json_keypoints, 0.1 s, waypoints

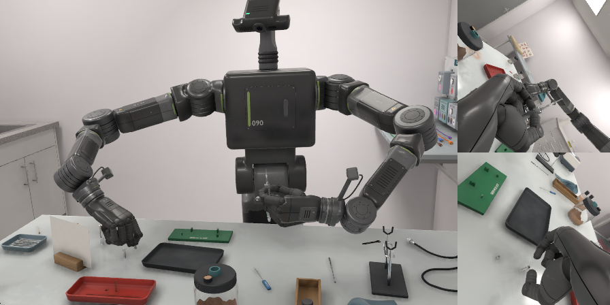R 433 -393 30, 2 6 -100, 34 94 6, 10, tips 18 29 106, 18 64 107, 6 44 75, -10 40 66, -21 39 60. L 436 -41 176, -65 -73 21, -75 67 2, 0, tips 18 -36 106, 19 -55 108, 7 -45 62, -11 -43 55, -23 -42 51. Base. Camera 1377 -72 502, -97 -5 -24, -4 100 -4
{"right": {"points": [430.3, -399.6, 149.4, 427.9, -406.6, 28.7, 438.1, -378.8, 30.6], "thumb": [17.5, 29.4, 106.2], "index": [17.9, 64.4, 107.4], "middle": [5.9, 43.7, 74.8], "ring": [-10.1, 40.2, 65.8], "little": [-21.2, 39.0, 59.6]}, "left": {"points": [514.0, 46.8, 150.9, 428.8, -34.4, 176.7, 443.7, -47.7, 176.2], "thumb": [18.0, -35.8, 106.0], "index": [18.9, -55.3, 107.5], "middle": [6.6, -45.4, 62.4], "ring": [-10.6, -43.3, 55.3], "little": [-22.5, -42.4, 50.9]}, "base": [0.0, 0.0, 0.000]}

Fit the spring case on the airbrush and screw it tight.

{"right": {"points": [430.9, -399.2, 139.7, 428.5, -406.3, 19.0, 438.7, -378.4, 20.8], "thumb": [17.6, 29.2, 106.2], "index": [17.8, 64.4, 107.4], "middle": [5.8, 43.7, 76.3], "ring": [-10.2, 40.1, 65.8], "little": [-21.5, 39.1, 59.9]}, "left": {"points": [514.3, 46.4, 150.6, 429.2, -34.7, 176.4, 444.1, -48.0, 175.9], "thumb": [20.6, -54.5, 95.7], "index": [23.9, -34.9, 89.8], "middle": [6.6, -45.4, 61.9], "ring": [-10.1, -43.5, 55.7], "little": [-21.6, -42.1, 50.2]}, "base": [0.0, 0.0, 0.001]}
